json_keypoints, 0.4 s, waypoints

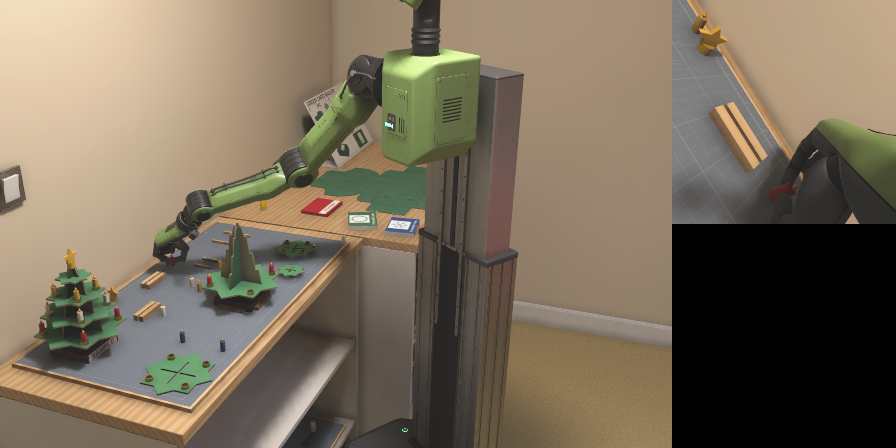R 485 -562 45, -17 -22 -96, 77 -64 1, 1, tips 18 34 106, 19 57 108, 6 44 65, -10 42 58. Base. Camera 1162 1297 949, -51 -77 -38, -83 56 -1
{"arm": {"points": [505.4, -535.9, 160.1, 477.2, -555.1, 44.5, 493.5, -568.5, 44.7], "thumb": [17.7, 34.1, 106.0], "index": [19.0, 56.7, 108.1], "middle": [6.0, 43.7, 64.9], "ring": [-9.9, 41.6, 58.1]}, "base": [0.0, 0.0, 0.000]}

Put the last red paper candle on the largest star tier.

{"arm": {"points": [542.4, -450.6, 189.6, 518.4, -477.0, 74.6, 536.2, -486.1, 74.7], "thumb": [17.9, 36.8, 104.7], "index": [19.6, 52.5, 106.2], "middle": [6.0, 44.6, 64.5], "ring": [-9.8, 41.5, 58.1]}, "base": [0.0, 0.0, 0.001]}
